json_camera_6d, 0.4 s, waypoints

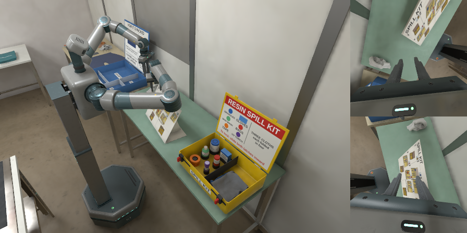R -138 -205 1642, -5 45 89, 98 -14 12, 50. L -234 -355 1862, 4 78 63, -41 58 -70, 40. Base. Camera 2094, -4 -78 -63
{"right": {"position": [-0.138, -0.205, 1.642], "rotation": [-0.175, -0.884, 0.433, 0.983, -0.137, 0.119], "gripper": 0.050}, "left": {"position": [-0.234, -0.355, 1.862], "rotation": [0.909, 0.233, -0.345, -0.415, 0.581, -0.700], "gripper": 0.040}, "base": [0.000, 0.000, 0.000]}

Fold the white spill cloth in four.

{"right": {"position": [-0.138, -0.204, 1.641], "rotation": [-0.175, -0.885, 0.431, 0.983, -0.137, 0.120], "gripper": 0.050}, "left": {"position": [-0.234, -0.355, 1.861], "rotation": [0.909, 0.234, -0.345, -0.415, 0.582, -0.699], "gripper": 0.040}, "base": [-0.002, 0.104, 0.002]}
